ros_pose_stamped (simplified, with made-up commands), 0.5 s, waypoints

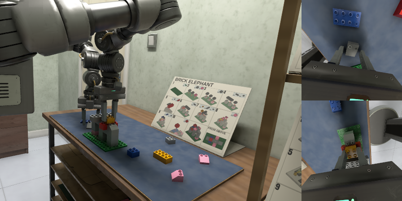R 401 -60 897, 0 0 -100, -100 -7 0, 31. L 411 139 814, 0 0 -100, 85 -52 0, 50. Base. Camera 44 -755 1127, 61 77 -19, 79 -61 8
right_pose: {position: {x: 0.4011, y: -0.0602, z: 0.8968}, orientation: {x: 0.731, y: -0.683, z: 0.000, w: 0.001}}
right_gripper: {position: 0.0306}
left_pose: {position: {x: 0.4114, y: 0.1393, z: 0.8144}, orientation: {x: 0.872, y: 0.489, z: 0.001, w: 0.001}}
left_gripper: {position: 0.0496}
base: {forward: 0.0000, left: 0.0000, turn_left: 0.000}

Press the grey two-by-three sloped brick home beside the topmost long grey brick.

right_pose: {position: {x: 0.4013, y: -0.0602, z: 0.8862}, orientation: {x: 0.731, y: -0.682, z: 0.000, w: 0.000}}
right_gripper: {position: 0.0002}
left_pose: {position: {x: 0.4117, y: 0.1392, z: 0.8078}, orientation: {x: 0.872, y: 0.489, z: 0.001, w: 0.002}}
left_gripper: {position: 0.0000}
